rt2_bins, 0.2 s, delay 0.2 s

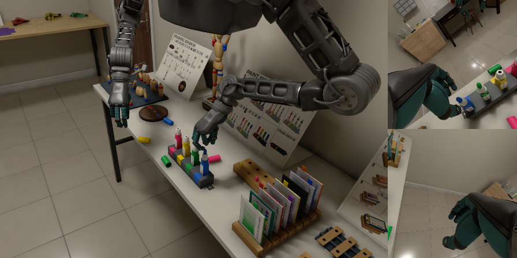R 241 -141 1023, 0 0 -100, 71 70 0, 40, tips 15 19 125, 23 74 125, 6 75 125, -10 40 66. L 76 114 976, -11 1 -99, -97 23 11, 32, tips 15 -23 124, 25 -73 125, 6 -68 124, -10 -40 60. Base. Camera 683 706 1585, -57 -62 -54, -74 67 1

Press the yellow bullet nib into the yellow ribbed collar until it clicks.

0 128 128 128 128 128 128 147 128 128 128 128 128 128 128 128 128 128 128 128 104 138 122 129 127 109 162 128 128 128 128 128 128 128 128 129 128 128 129 128 128 128
